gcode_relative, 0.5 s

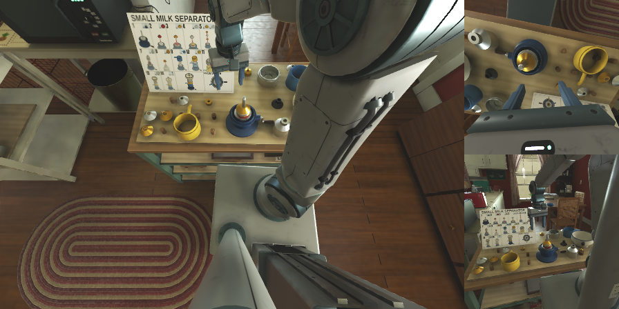R 417 185 232, 0 0 -100, -30 95 0, 69. Base. Head 3 69. Camera -21 153 678, 36 2 -93, 5 -100 0

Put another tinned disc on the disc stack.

G91 G1 X41.1 Y104.0 Z-40.7 A-0.4 B0.0 C10.7 S68.5
